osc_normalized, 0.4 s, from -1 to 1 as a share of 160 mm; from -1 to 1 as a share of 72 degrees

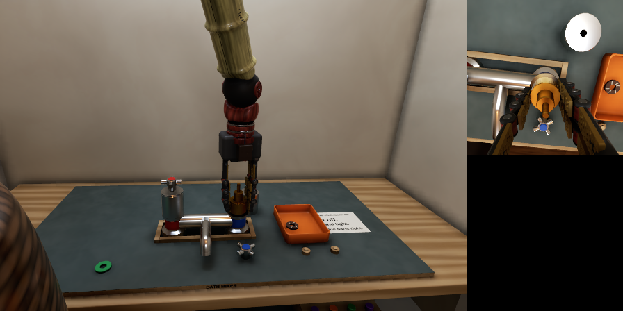R 621 -219 96, 0 0 -100, 39 -92 0, 41. Base. Camera -3 -287 448, 93 12 -34, 14 -99 3

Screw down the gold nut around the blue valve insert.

[0.000, -0.001, -0.001, 0.007, 0.004, -0.342, 0.19, 0.000, 0.000, 0.000]
